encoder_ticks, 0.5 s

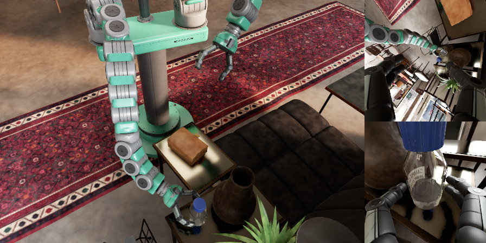R joints -8 36 9 11 121 20 -63, 886 -73 525, 73 61 -31, 64 -77 0, 80, tips 0 -47 146, 12 49 147, -12 49 147. L joints 3 6 24 32 -7 8 -119, 553 99 930, 30 -61 -73, 32 79 -53, 86, tips 0 53 146, 12 -51 147, -12 -51 147. Camera 1225 -257 1511, -62 23 -75, 34 94 0
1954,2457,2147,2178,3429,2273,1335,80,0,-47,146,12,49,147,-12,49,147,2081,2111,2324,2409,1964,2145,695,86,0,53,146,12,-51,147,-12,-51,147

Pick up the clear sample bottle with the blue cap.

1954,2457,2147,2178,3429,2273,1335,50,0,-43,146,12,38,146,-12,39,146,1991,2118,2287,2410,1908,2111,640,86,0,53,145,12,-51,147,-12,-51,147
